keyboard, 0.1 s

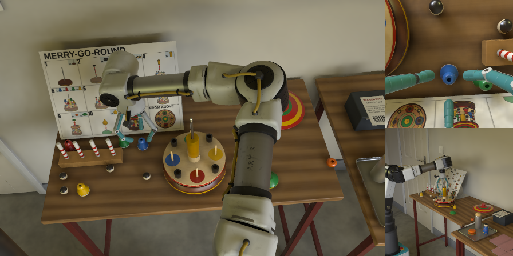R -207 916 630, 0 100 0, -87 0 50, 48, tips 0 -31 200, 26 15 199, -26 15 199. Base. Camera 979, -4 81 58, 100 4 0

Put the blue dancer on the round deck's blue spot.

> f3
